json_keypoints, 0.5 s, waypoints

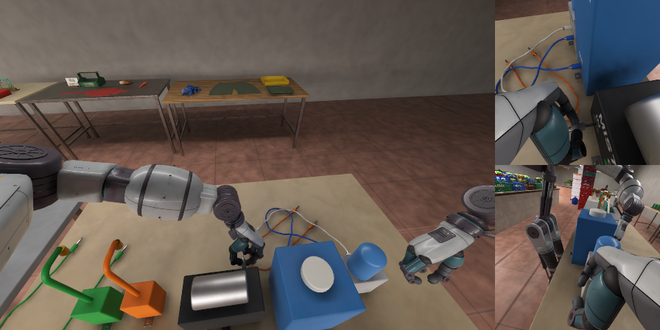R 230 -499 993, -37 5 -93, 12 99 0, 10, tips 24 36 133, 26 80 135, 9 54 93. L 371 -23 883, -40 32 -86, -13 90 40, 3, tips 25 -40 133, 27 -71 136, 9 -56 81. Base. Camera 126 -10 1547, 75 -9 -65, -11 -99 0
{"right": {"points": [274.7, -504.2, 1104.5, 228.0, -513.6, 993.4, 231.6, -483.6, 993.4], "thumb": [24.1, 36.2, 132.8], "index": [26.3, 79.8, 135.0], "middle": [8.9, 53.8, 92.8]}, "left": {"points": [419.0, -62.0, 985.5, 369.2, -12.9, 887.3, 372.2, -33.4, 878.1], "thumb": [24.5, -40.5, 133.2], "index": [26.8, -71.4, 136.1], "middle": [8.9, -55.6, 81.4]}, "base": [0.0, 0.0, 0.000]}

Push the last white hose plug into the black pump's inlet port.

{"right": {"points": [274.8, -503.8, 1104.7, 228.1, -513.2, 993.6, 231.7, -483.3, 993.6], "thumb": [24.2, 36.4, 132.8], "index": [26.7, 80.5, 135.0], "middle": [8.9, 54.3, 92.3]}, "left": {"points": [406.6, -61.7, 985.7, 357.0, -13.8, 887.0, 359.6, -31.9, 878.9], "thumb": [27.4, -56.1, 125.8], "index": [30.3, -56.4, 127.0], "middle": [8.9, -55.8, 79.0]}, "base": [-0.1, 0.0, 0.000]}
